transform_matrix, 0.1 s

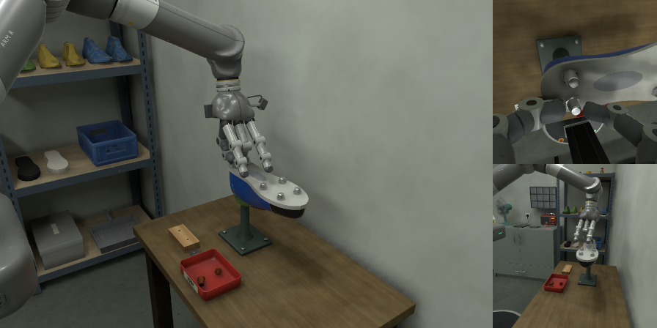R 651 111 227, -5 -23 -97, -16 -96 23, 19, tips 0 -23 158, 30 112 167, 0 19 160, -30 111 168. Camera 128 -649 644, 54 73 -41, 81 -59 0
matrix: 0.986 -0.161 -0.052 0.651 -0.169 -0.959 -0.228 0.111 -0.014 0.234 -0.972 0.227; gripper: 0.019; thumb: 0.000 -0.023 0.158; index: 0.030 0.112 0.167; middle: 0.000 0.019 0.160; ring: -0.030 0.111 0.168

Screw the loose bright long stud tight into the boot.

matrix: 0.959 0.279 0.057 0.651 0.284 -0.937 -0.202 0.110 -0.003 0.210 -0.978 0.225; thumb: 0.000 -0.022 0.157; index: 0.030 0.123 0.158; middle: 0.000 0.020 0.160; ring: -0.030 0.123 0.158
